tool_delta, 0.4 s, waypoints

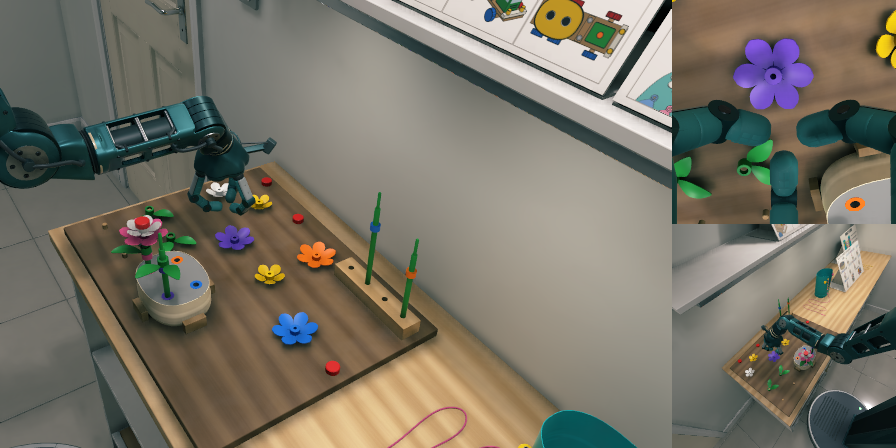R -156 719 977, 7 100 5, -14 5 -99, 20, tips 0 -18 137, 16 9 136, -16 9 136. Base. Camera 1634, 4 61 80, 100 -7 0

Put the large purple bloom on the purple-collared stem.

R501485536502500498501t500500500i500500500m501500500 B500500500
